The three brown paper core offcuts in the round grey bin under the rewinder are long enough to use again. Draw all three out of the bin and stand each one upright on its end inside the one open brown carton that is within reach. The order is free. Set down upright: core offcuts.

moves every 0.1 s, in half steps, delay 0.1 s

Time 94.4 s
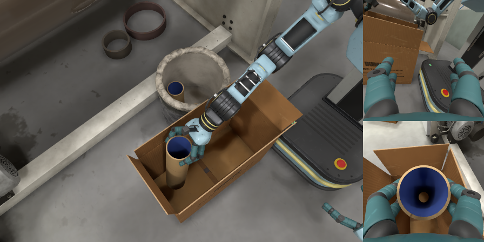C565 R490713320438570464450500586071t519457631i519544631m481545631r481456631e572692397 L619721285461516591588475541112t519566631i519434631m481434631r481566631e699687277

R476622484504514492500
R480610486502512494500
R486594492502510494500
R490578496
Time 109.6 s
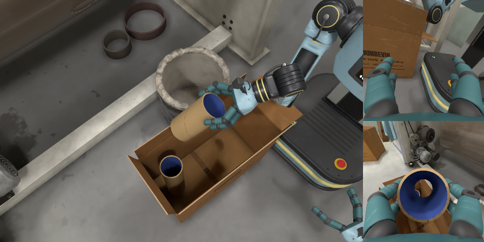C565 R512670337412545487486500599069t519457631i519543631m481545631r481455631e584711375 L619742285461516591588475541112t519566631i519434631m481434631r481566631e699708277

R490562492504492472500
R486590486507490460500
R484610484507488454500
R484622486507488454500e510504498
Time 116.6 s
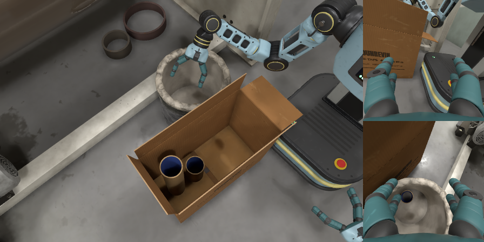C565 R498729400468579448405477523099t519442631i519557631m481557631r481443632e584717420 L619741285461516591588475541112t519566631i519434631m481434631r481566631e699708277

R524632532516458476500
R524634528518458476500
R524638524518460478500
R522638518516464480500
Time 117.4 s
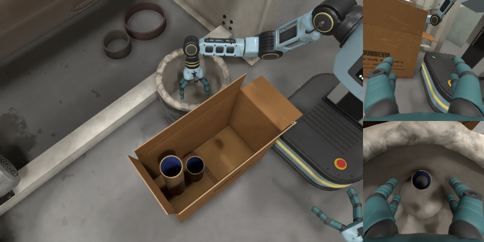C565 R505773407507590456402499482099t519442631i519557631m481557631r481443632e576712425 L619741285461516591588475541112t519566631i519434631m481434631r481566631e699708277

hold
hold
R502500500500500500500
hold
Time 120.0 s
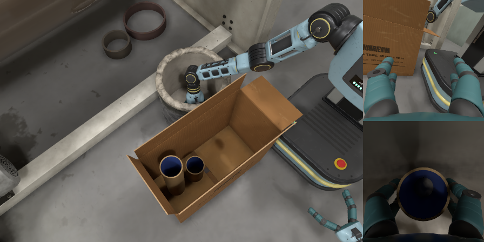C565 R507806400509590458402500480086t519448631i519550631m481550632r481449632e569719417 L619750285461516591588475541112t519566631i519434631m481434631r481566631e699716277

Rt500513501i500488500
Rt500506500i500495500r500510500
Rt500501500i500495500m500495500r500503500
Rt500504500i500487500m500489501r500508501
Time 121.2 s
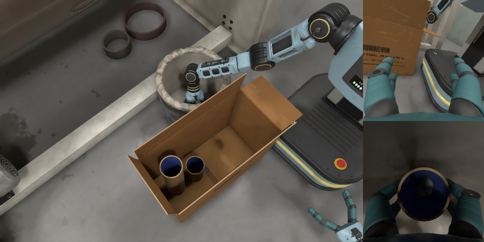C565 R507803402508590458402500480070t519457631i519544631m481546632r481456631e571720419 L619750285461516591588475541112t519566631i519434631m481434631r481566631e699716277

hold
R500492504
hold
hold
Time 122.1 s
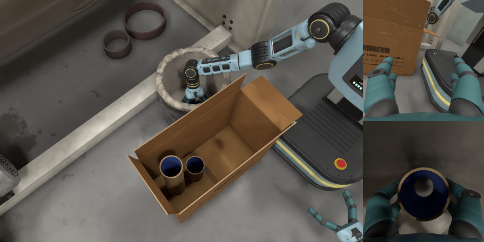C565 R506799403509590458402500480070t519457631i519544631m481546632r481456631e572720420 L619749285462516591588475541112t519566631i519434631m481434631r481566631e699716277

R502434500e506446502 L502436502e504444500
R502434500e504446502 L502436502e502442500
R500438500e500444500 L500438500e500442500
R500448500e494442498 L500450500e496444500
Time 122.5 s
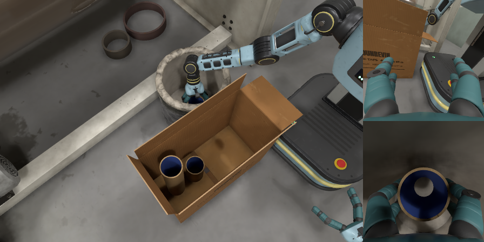C565 R507789403508590458402500480070t519457631i519544631m481546632r481456631e573710420 L619739285461516591588475541112t519566631i519434631m481434631r481566631e699705277

R500464500e492450496 L500466500e494456500
hold
hold
hold
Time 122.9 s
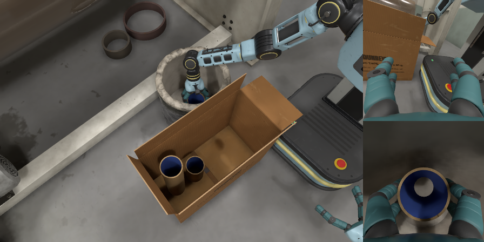C565 R506783403509590458402500480070t519457631i519544631m481546632r481456631e572704420 L619734285461516591588475541112t519566631i519434631m481434631r481566631e699700277

hold
R500466502502502502500
R500432506
R496394514506506508500 L502498500
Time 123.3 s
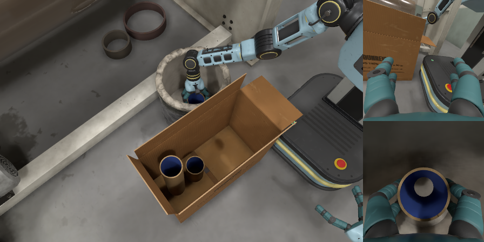C565 R506782403508590458402500480070t519457631i519544631m481546632r481456631e572704420 L619734285461516591588475541112t519566631i519434631m481434631r481566631e699700277

R492370520508510512500
R486356522512514518500
R480352520512516520500
R470352512512516522500
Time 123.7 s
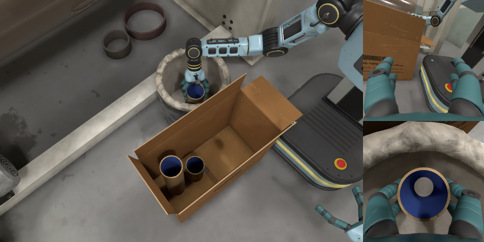C565 R505764406501592462401495485070t519457631i519544631m481546632r481456631e580706425 L619733285462516591588475541112t519566631i519434631m481434631r481566631e699699277

R462354505510516524500
R452358491506514524500
R446362479504514524500
R439368465500512524500
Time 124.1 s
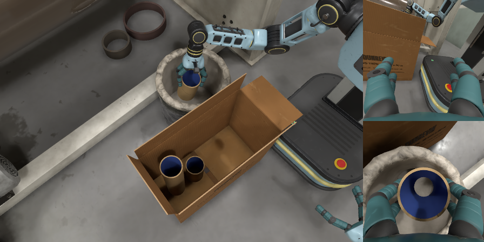C565 R499741407486594468402483493070t519457631i519544631m481546632r481456631e581706427 L619733285462516591588475541112t519566631i519434631m481434631r481566631e699699277

R437372455498510524500
R435376445494510522500
R437380435492508520500
R439384427488508520500
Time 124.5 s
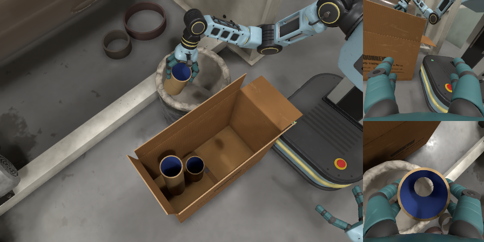C565 R487718399471591469405469500070t519457631i519544631m481546632r481456631e570701423 L619733285462516591588475541112t519566631i519434631m481434631r481566631e699699277

R445388419486508518500
R451392411484508518500
R459396403482508516500e447470439
R467400396480508514500
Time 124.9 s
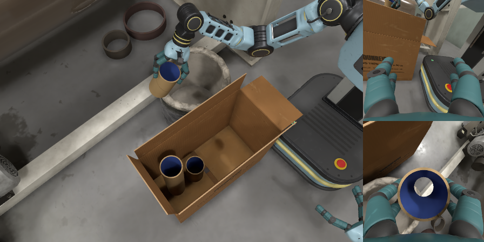C565 R479702387462586465408462506070t519457631i519544631m481546632r481456631e562698418 L619733285462516591588475541112t519566631i519434631m481434631r481566631e699699277

R474404390476508512500
R486410384474508510500
R496418376472508508500
R506428370470510508500
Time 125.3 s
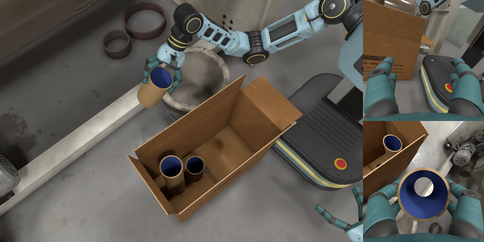C565 R474685367454578457411457516070t519457631i519544631m481546632r481456631e555692404 L619733285462516591588475541112t519566631i519434631m481434631r481566631e699699277

R516440366468510508500
R524456364464512509500
R534472361462512509500
R540490367462514509500
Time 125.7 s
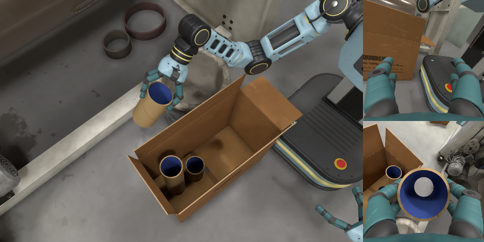C565 R476677348449569448414457528070t519457631i519544631m481546632r481456631e555692395 L619733285462516591588475541112t519566631i519434631m481434631r481566631e699699277

R540504381464512509500
R531508420474510506500
R519506458
hold
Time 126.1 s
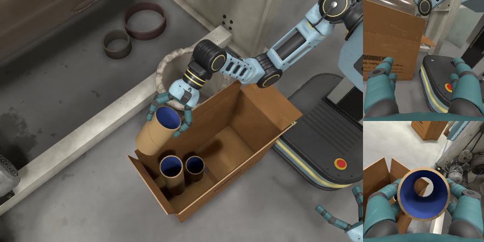C565 R482676327442555440418461543070t519457631i519544631m481546632r481456631e565697385 L619733285462516591588475541112t519566631i519434631m481434631r481566631e699699277

hold
hold
hold
R528526502504492494500
R556556501508486488500
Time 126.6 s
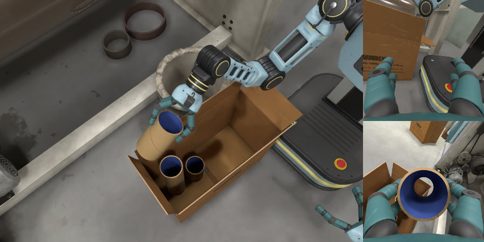C565 R483676326442554439419461543070t519457631i519544631m481546632r481456631e566698385 L619733285461516591588475541112t519566631i519434631m481434631r481566631e699699277

R580586501514478480500
R588600501518474474500
R588608499522472470500
R582608497524472466500
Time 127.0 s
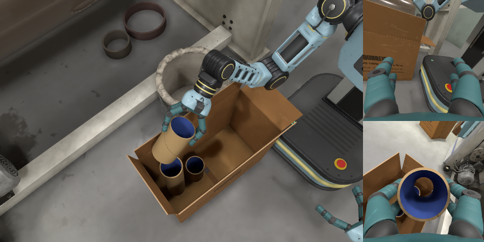C565 R493687326453562438412466533070t519457631i519544631m481546632r481456631e571702388 L619733285461516591588475541112t519566631i519434631m481434631r481566631e699699277

R574608495528472466500
R566606493529472464500
R558606493529472464500
R552604493529474464500
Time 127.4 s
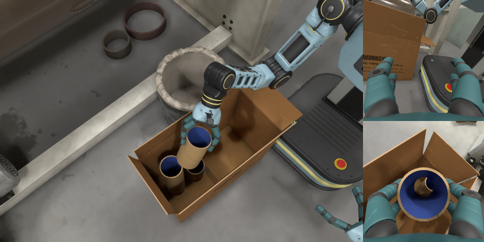C565 R506706326475578443403480515070t519457631i519544631m481546632r481456631e574705390 L619733285461516591588475541112t519566631i519434631m481434631r481566631e699699277

R548610495532474466500
R546618495532474468500
R546628499530476470500
R544634503526478474500
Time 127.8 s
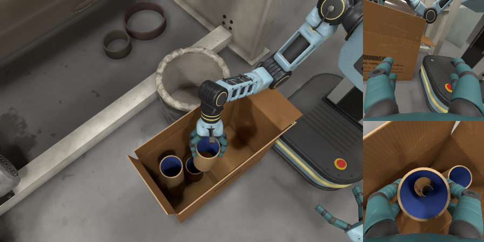C565 R515724325499589455400498498070t519457631i519544631m481546632r481456631e573704390 L619733285461516591588475541112t519566631i519434631m481434631r481566631e699699277

R546636509518480482500
R546638513512482488500
R546640519506484496500
R546640525500486500500
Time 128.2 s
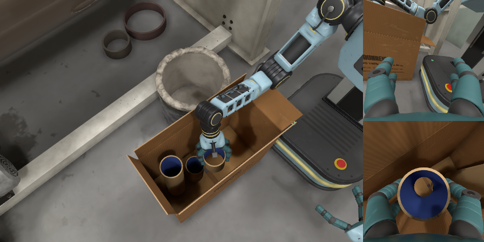C565 R522746326514593467401511487070t519457631i519544631m481546632r481456631e574705390 L619733285461516591588475541112t519566631i519434631m481434631r481566631e699699277

R546640527494486504500
R544640529490488508500
R542642529488490510500
R538642529486492510500
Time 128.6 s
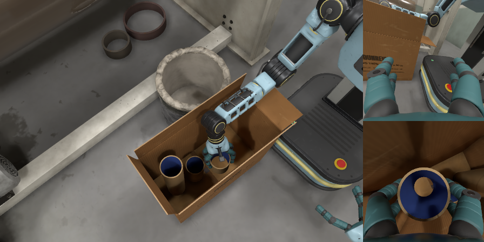C565 R530769330517593467403510479070t519457631i519544631m481546632r481456631e580709394 L619733285461516591588475541112t519566631i519434631m481434631r481566631e699699277

R532636528486494510500
R526626524488496510500
R518608518490498508500
R512592512
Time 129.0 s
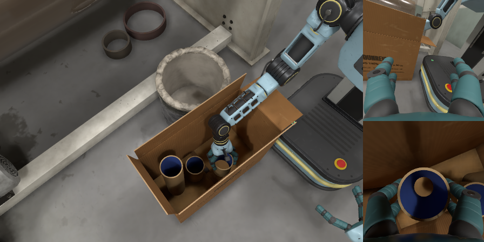C565 R535792334514591461403503474070t519457631i519544631m481546632r481456631e584710396 L619733285461516591588475541112t519566631i519434631m481434631r481566631e699699277

R506570506496500504500
R504550504t500506500i500489500m500493500r500510500
R502528502t500502500i500496500m500498500r500503500
Rt500499500i500501500m500501500r500499500
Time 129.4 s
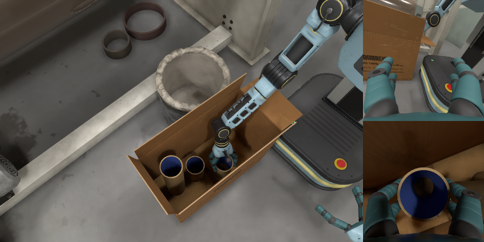C565 R537805335512590459404500473070t519457631i519544631m481546632r481456631e580708391 L619733285461516591588475541112t519566631i519434631m481434631r481566631e699699277

R500504500t500497500i500503500m500503500r500497500
Rt500495500i500504500m500505500r500495500
Rt500486500i500512500m500513500r500487500
Ri500513500m500511500r500490500
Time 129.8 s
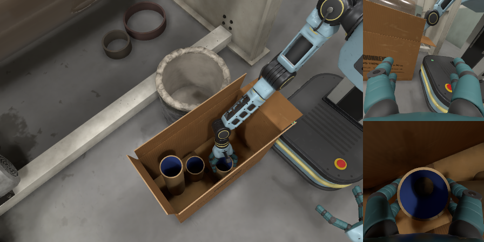C565 R537807335511590459404500474077t519454631i519547631m481548632r481453631e578707390 L619733285461516591588475541112t519566631i519434631m481434631r481566631e699699277

Rt500492500i500509500m500505500r500493500
Rt500499500i500502500m500500499
hold
hold
hold
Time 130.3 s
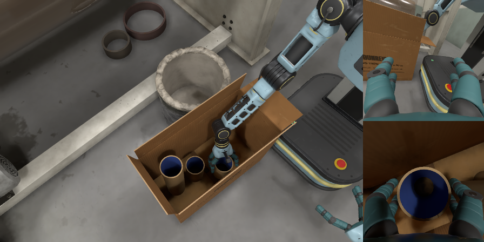C565 R537807335511590459404500474097t519444631i519557631m481556631r481444632e578707390 L619733285461516591588475541112t519566631i519434631m481434631r481566631e699700277

hold
R500496502 L500496502
R500488502e498488498 L500490502e498492500
R500478502e498476498 L500478500e498480500
R500466500e496462496 L500466500e498466500
R502454500e500456500 L500454500e498456500
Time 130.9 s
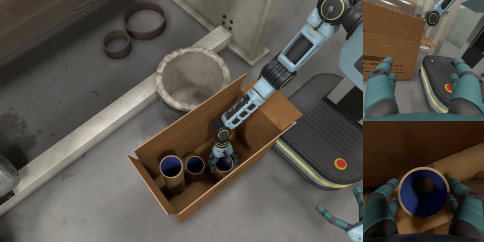C565 R536806335511590459404500474097t519444631i519557631m481556631r481444632e578706390 L619732285461516591588475541112t519566631i519434631m481434631r481566631e699698277

R502440500e506452506 L500442502e502448500
R502430500e512452512 L502430502e504442498
R500432500e508448508 L502434502e504442498
R500438500e504446502 L502438500e500442498
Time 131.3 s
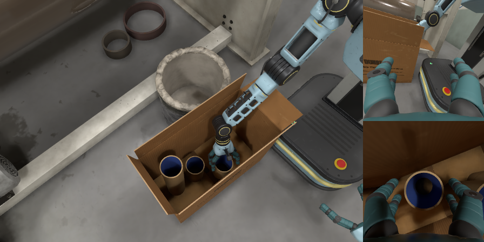C565 R537796335511590459404500474097t519444631i519557631m481556631r481444632e580696391 L619722285461516591588475541112t519566631i519434631m481434631r481566631e699688277

R500442502e500444498 L500442500e498444500
R500442500e500442498 L500442500e498444500
R500442502e500444500 L500442502e498444500
R502444500e498442498 L500444502e498444500
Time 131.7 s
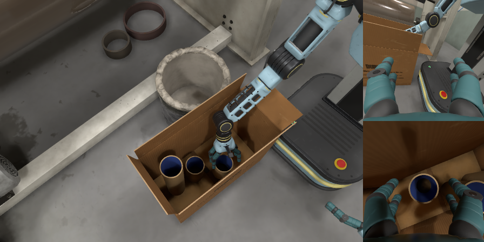C565 R536787335511590459404500474097t519444631i519557631m481556631r481444632e580690391 L619714285461516591588475541112t519566631i519434631m481434631r481566631e699681277

R502444502e498442500 L500444502e498444500
R500442500e498442500 L500442502e498444500
R500444500e498442498 L500444502e498444500
R500442500e498444498 L502442500e500444500
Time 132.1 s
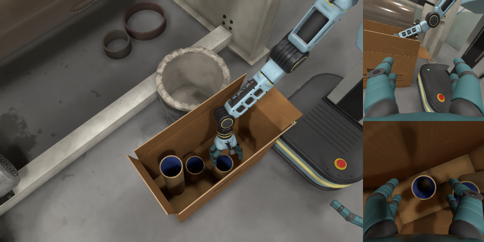C565 R537778335511590459404500474097t519444631i519557631m481556631r481444632e580681391 L619705285461516591588475541112t519566631i519434631m481434631r481566631e699672277

R500442500e500444498 L502444500e500444500
R500442502e500444500 L502442500e500444500
R502444502e498444498 L500444502e498444500
R502444502e498442498 L500444502e498444500
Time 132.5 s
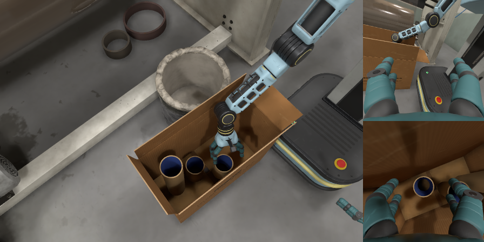C565 R536769335511590459404500474097t519444631i519557631m481556631r481444632e580672391 L619696285461516591588475541112t519566631i519434631m481434631r481566631e700663277

R500444500e496440498 L500444502e498444500
R500442500e498442498 L500444502e498444500
R500442500e498442498 L500444502e498444500
R502444502e496440496 L500444500e498444500
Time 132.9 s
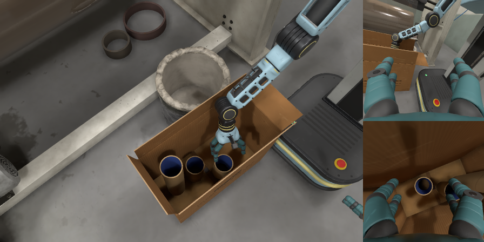C565 R536760335511590459404500474097t519444631i519557631m481556631r481444632e580662391 L619687285461516591588475541112t519566631i519434631m481434631r481566631e699654277

R502452502e488434488 L500450500e494444500
R500462500e484440486 L502462500e494454500
R500474500e488458490 L502476502e496470500
hold
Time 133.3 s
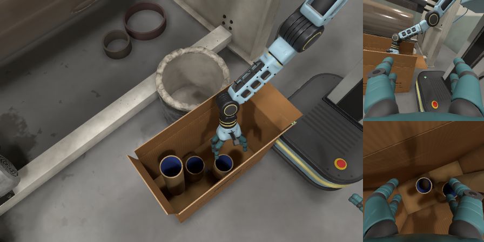C565 R537752335511590459404500474097t519444631i519557631m481556631r481444632e579653390 L619679285461516591588475541112t519566631i519434631m481434631r481566631e699645277

L500492502
hold
hold
hold
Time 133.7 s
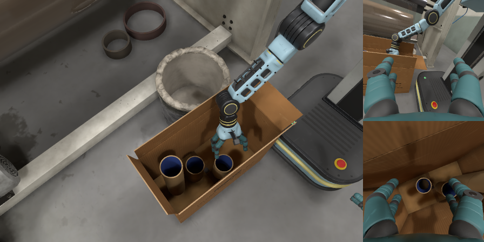C565 R537751335511590459404500474097t519444631i519557631m481556631r481444632e578650390 L619677285461516591588475541112t519566631i519434631m481434631r481566631e699643277

hold
R506466512496498500500
R516434526494494502500
R535412550490490504500
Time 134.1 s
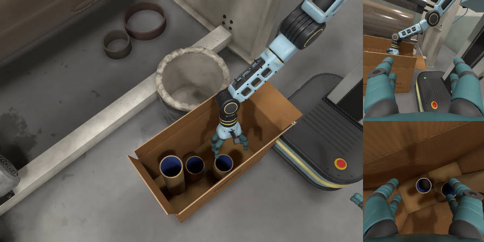C565 R537749336511590458404500473097t519444631i519557631m481556631r481444632e579651391 L619677285461515591588475541112t519566631i519434631m481434631r481566631e699643277

R553408569486484506500
R567418585482482506500
R575430593480480508500
R583444599478480508500
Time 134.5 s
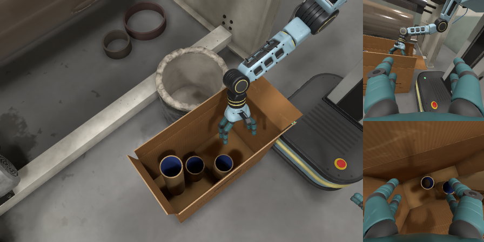C565 R546734349512587452407493465097t519444631i519557631m481556631r481444632e599657414 L619677285462515591588475541112t519566631i519434631m481434631r481566631e699643277

R589454601478480510500
R593466601480482510500
R597474599480486512500e601456587
R599484599482488512500e603448575
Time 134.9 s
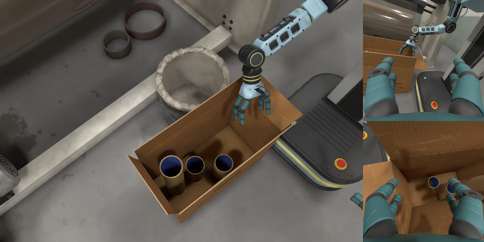C565 R558728363512582444411484458097t519444631i519557631m481556631r481444632e610654427 L619677285462515591588475541112t519566631i519434631m481434631r481566631e699643277

R603492599482490514500
R603502599482494518500
R601514597482496522500
R591528595480500530500
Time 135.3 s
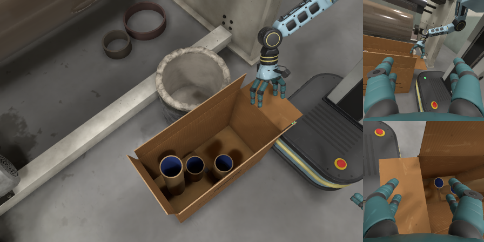C565 R574727378508577437415472455097t519444631i519557631m481556631r481444632e626645439 L619677285462515591588475541112t519566631i519434631m481434631r481566631e699643277

R577542589481502536500
R553552575483504540500
R529558558485506542500
R503560536485508544500
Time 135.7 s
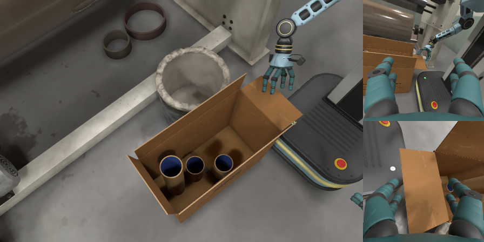C565 R585734392491568428423449462096t519444631i519557631m481556631r481444632e639638439 L619677285461516591588475541112t519566631i519434631m481434631r481566631e699643277

R484560518485508544500
R472554504487508542500
R464544493489508538500m500499500r500499500
R462520485t500504501i500494501m500493501r500505501
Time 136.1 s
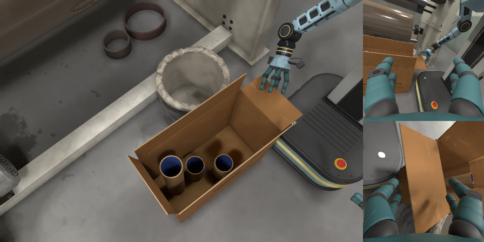C565 R582742394475558423434431470096t519444631i519557631m481556631r481444632e637644432 L619677285461516591588475541112t519566631i519434631m481434631r481566631e699643277

R464494479498504512500t500504500i500496500m500496500r500503500
R476468482504502500500
R486452488506502494500t500503499i500497499m500497499r500502499
R496446494506502490500t500503500m500498500r500502500
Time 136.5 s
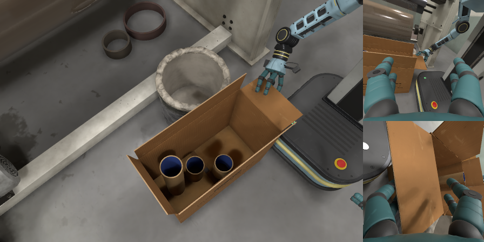C565 R577741391469556423438427472089t519447631i519552631m481552631r481447632e634647428 L619677285461516591588475541112t519566631i519434631m481434631r481566631e699643277

R500446494506502490500t500499500i500496500m500495500r500503499
R500452494504502488500i500496500r500504500
R498458492504502488500i500495500m500495500
R496464494506502488500i500495500m500496500r500504500
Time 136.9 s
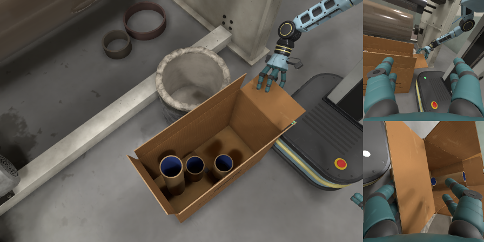C565 R577733391472560425434432470085t519447631i519549631m481548631r481450631e640642432 L619677285461515591588475541112t519566631i519434631m481434631r481566631e699643277

R496468492506502488500i500495500m500495500r500504500
R492470490506502488500i500495500m500496500r500504500
R492472488504502486500i500495500m500495500r500504500
R490474486504502486500i500495500m500495500r500504500
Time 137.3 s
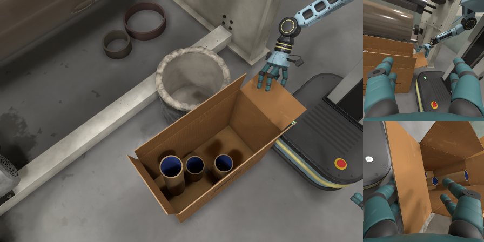C565 R576727389476565428428438468080t519446631i519543631m481543631r481454631e642637437 L619677285461516591588475541112t519566631i519434631m481434631r481566631e699643277

R488476486504502486500i500495500m500495500r500510500
R488478486504500486500i500495500m500495500r500504500
R486480486506500486500i500495500m500495500r500509500
R486480484506500486500i500495500m500495500r500504500
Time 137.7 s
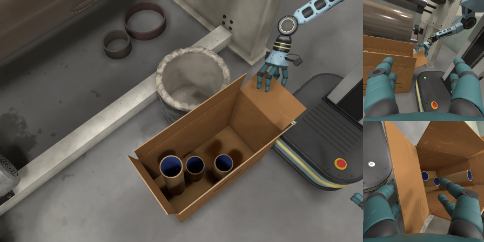C565 R574724387480569430424444467075t519446631i519538631m481538631r481460631e641637439 L619677285461516591588475541112t519566631i519434631m481434631r481566631e699643277

R484482482506500486500i500495500m500495500r500510500
R480484478504500484500i500495500m500495500r500501500
R476486476506500482500i500495500m500495500r500499500
R470490474506500478500i500495500m500495500
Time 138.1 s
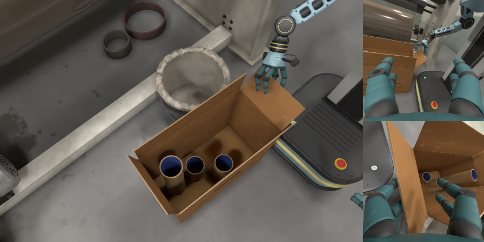C565 R572721384486572432419452465070t519446631i519533631m481533631r481466631e639637441 L619677285461516591588475541112t519566631i519434631m481434631r481566631e699643277

R468494474506500476500i500495500m500495500
R474498480504502482500i500499500m500499500r500501500
Rt500504501i500495499m500495499r500507499
R494500496502500496500t500508501i500491498m500491498r500513498
